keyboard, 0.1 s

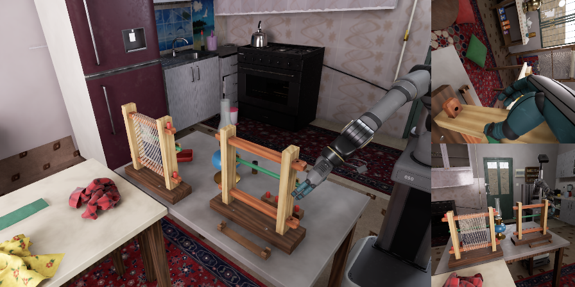R 229 524 669, -37 86 34, -69 0 -73, 42, tips 13 12 105, 18 67 105, 3 66 105. Base. Camera 1532, -2 47 88, 100 4 0

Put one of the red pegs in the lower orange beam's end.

> d4 f1 s3
